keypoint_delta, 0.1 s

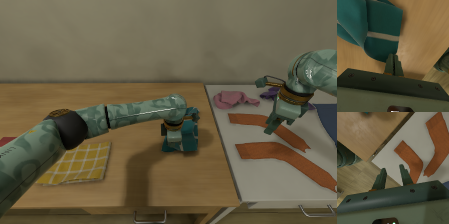R 335 377 312, 0 100 1, 51 -1 86, 36. L 16 522 338, -1 100 0, 8 0 -100, 1. Base. Head 0 45. Camera 1408, 0 71 71, 100 0 0

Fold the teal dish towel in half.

R500500500 L495480501501499494500499503 B500500500 E500500
